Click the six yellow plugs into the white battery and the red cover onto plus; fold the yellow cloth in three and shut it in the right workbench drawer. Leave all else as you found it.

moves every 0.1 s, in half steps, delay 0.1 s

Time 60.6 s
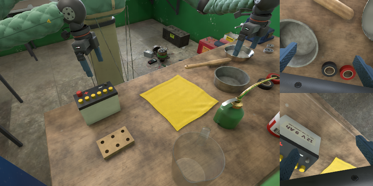C545 R451597387515598491521506598110e320567386 L615599412500600500587500548110e600580532

R528572601497562483500
R525584589496554485500
R529594577489548480500
R530596560480540476500e514582566
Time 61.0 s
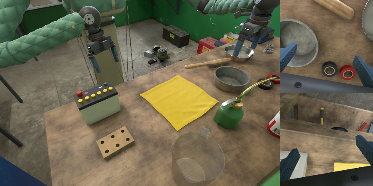C545 R458612408519596480563504578110e327588396 L615600412500600500588500548110e600580532

R530596545470532469500e501562560
R531588528460524466500e493556563
R530584516454516466500e491554568
R529580509449512463500e491550568
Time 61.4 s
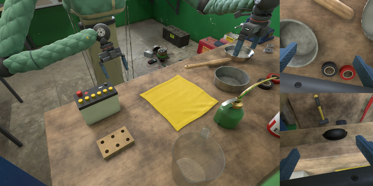C545 R465632418530584455581502559110e328603410 L615600412500600500587500548110e600580532

R527576504446510464500
R527576504446508464500
R524568505451506469500e516544556
R517548506463504476500e519530535
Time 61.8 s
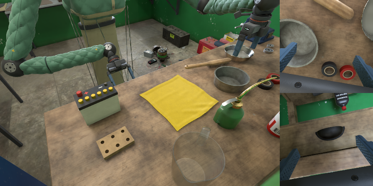C545 R472649419543551426586501551110e328615426 L615600412500600500587500548110e600580532

R510530502476502485500
R500512500488502492500
R496504498496500498500
hold
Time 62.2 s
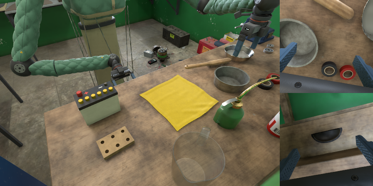C545 R475656420546531417588500548110e330619432 L615600412500600500587500548110e600580532

R498498499
hold
hold
R499498497
hold
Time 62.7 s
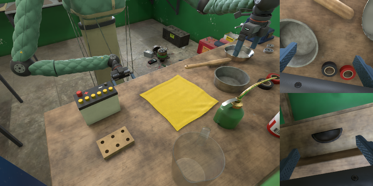C545 R475657420546531417587500549110e330619432 L615600412500600500588500548110e600580532

hold
hold
R500500496498500499500
R506504483496500498500
R515508467494500495500
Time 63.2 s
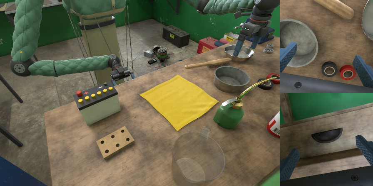C545 R475657420546531417587500549110e330619431 L615600412500600500588500548110e600580532

R526512448488500492500
R533514438486502492500
R530512443488500492500
R523508454491500496500
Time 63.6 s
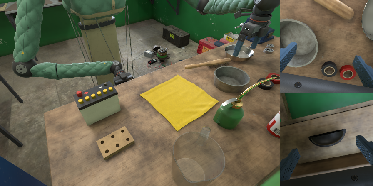C545 R481660409547522414588500548110e335620430 L615600412500600500587500548110e600580532

R519502463
R518498466498500499500
R515498472
R512498475500500500460
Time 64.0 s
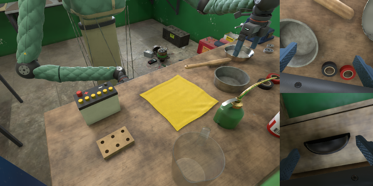C545 R486661400547517414588500548110e339621428 L615600412500600500588500548110e600580532

R507498485500500500460
R500498496500500500460
R496498500500500500490
R495498502500500500490
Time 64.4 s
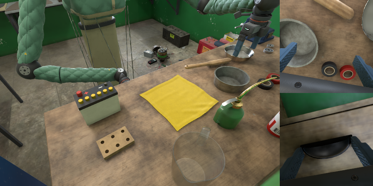C545 R488661397547517414588500548092e340621427 L615600412500600500588500548110e600580532

R490498513500500500490
R480498528
R466498555
R453498578
R447498588
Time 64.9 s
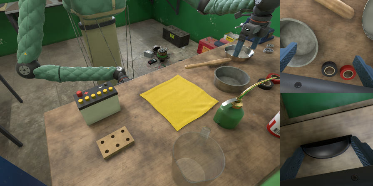C545 R484661403547517414588500548092e338621429 L615600411500600500588500548110e600580532

R446498590
R449498587
R449498587
R449500587
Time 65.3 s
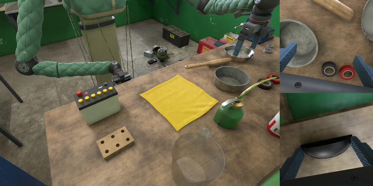C545 R475661420548517414588500548092e330623439 L615599412500600500587500548110e600580532

R447500588
R447500588
R447500586
R451500583
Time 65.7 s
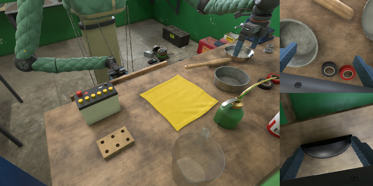C545 R465661437548516414588500548092e322623448 L615600412500600500587500548110e600580532

R454500576
R464500558
R476500537
R486500520
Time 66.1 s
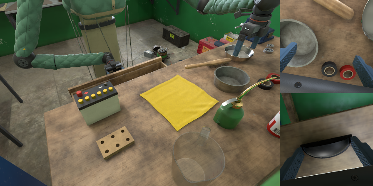C545 R458661450548516414588500548092e317623456 L615600412500600500587500548110e600580532

R491500509502500501500
hold
hold
R497498501500500500500
hold
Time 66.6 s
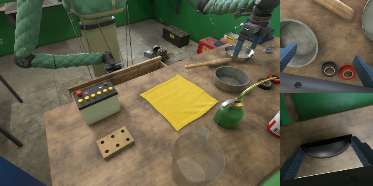C545 R458661451548516414588500548092e316623457 L615600412500600500588500548110e600580532

hold
hold
hold
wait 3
R498498499500500500518
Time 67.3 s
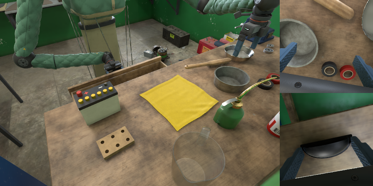C545 R458661451548516414588500548092e316623457 L615600412500600500588500548110e600580532

hold
hold
hold
R497498503
R488490521504500502500
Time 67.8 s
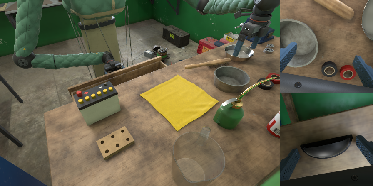C545 R458661450548516414587500548110e316623457 L615600412500600500587500548110e600580532

R477476540507500503460
R479444537511500505460
R493414515512500508460e489492495
R513406482517498510460e505494474
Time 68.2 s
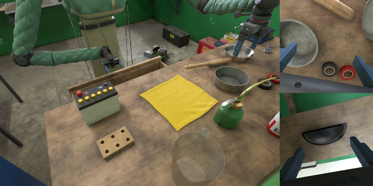C545 R455655456547522415587500548089e313622460 L615600412500600500588500548110e600580532

R530416454523496513466e517498457
R542434431529492518500e532498440
R547454421532488521500e541496424 L497496501
R552460416533482524500e550490406 L497478503e511482496
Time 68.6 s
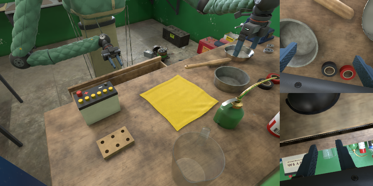C545 R462637446547544423585501552036e315621452 L615600411500600500587500548110e600580531

R551460418534478527500e557482394 L493456501500502500460e523460497
R548460425533474528500e561470387 L464450497500520500460e534440498
R546458429531470529500e566462381 L425462492500542500460e536430499
R547456427529464533500e571450374 L395480489500558500460e536426494
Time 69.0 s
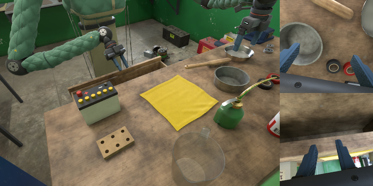C545 R473629428547569445575502566036e326617431 L610593411500600501592500539089e605572532

R549456428530458536500e576442377 L380498489500568500460e517456482
R549456426525452536500e578432377 L373512488500572500477e496494470
R549460428518446537500 L374522486499570502500e485518460
R547462427512438536500 L377526485499570502500
